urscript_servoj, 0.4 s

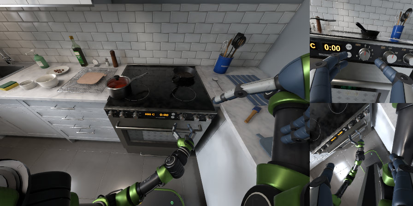R joints 32 95 141 -60 115 51, 266 -200 1254, 27 8 -96, -45 -87 -19, 126, tips 0 -75 146, 12 74 147, -12 74 147. L joints -60 -3 114 -48 -28 135, 483 -148 874, 100 2 0, 2 -100 2, 63, tips 0 41 145, 12 -40 147, -12 -40 147. Torso joints 421. Camera 114 3 1431, 71 4 -70, 5 -100 0
servoj([0.5514, 1.6549, 2.4646, -1.0493, 2.0071, 0.8837]) # right
rq_move(0) # right
set_thumb([0.000, -0.075, 0.146]) # right
set_index([0.012, 0.074, 0.147]) # right
set_middle([-0.012, 0.074, 0.147]) # right
servoj([-1.0410, -0.0575, 1.9903, -0.8373, -0.4960, 2.3503]) # left
rq_move(127) # left
set_thumb([0.000, 0.041, 0.145]) # left
set_index([0.012, -0.040, 0.147]) # left
set_middle([-0.012, -0.040, 0.147]) # left
set_torso([0.421])

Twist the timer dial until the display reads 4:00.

servoj([-1.0524, -0.0421, 1.9479, -0.8464, -0.4813, 2.3544]) # left
rq_move(126) # left
